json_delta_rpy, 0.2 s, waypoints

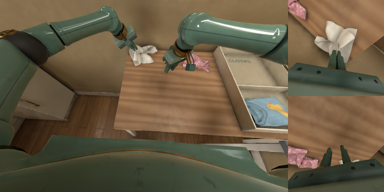R 513 -107 85, 13 10 -99, -53 85 2, 28. L 679 88 72, 32 -41 -85, -24 84 -49, 2. Base. Head 3 64. Camera 168 4 460, 44 3 -90, 6 -100 0

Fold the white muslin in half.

{"right": {"position": {"x": 9.9, "y": 11.5, "z": -0.6}, "rotation": {"roll": 0.5, "pitch": -0.4, "yaw": -0.5}}, "left": {"position": {"x": -0.1, "y": 13.7, "z": 8.4}, "rotation": {"roll": 4.3, "pitch": -2.4, "yaw": -7.6}, "grip": 0.00}, "base": {"forward": 0.1, "left": 0.2, "turn_left": 0.0}}
